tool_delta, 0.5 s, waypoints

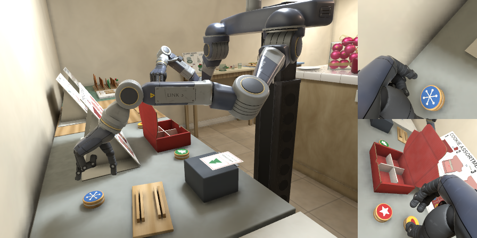R -105 218 1222, -4 98 -22, -20 -22 -96, 24, tips 15 27 124, 23 66 126, 6 66 126, -10 41 66, -21 39 59. L -243 312 554, 0 100 -4, 99 1 17, 52, tips 15 -1 125, 15 -94 127, 6 -44 71, -10 -40 63, -21 -39 57. Base. Camera 397, -2 30 95, 100 6 0

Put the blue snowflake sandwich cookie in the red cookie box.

R501499500501500498500t500499500i500500500m500499499r500500500l500500500 L489480503501499500504t500504500i500497498m500500503r500500503l500500503 B500501500
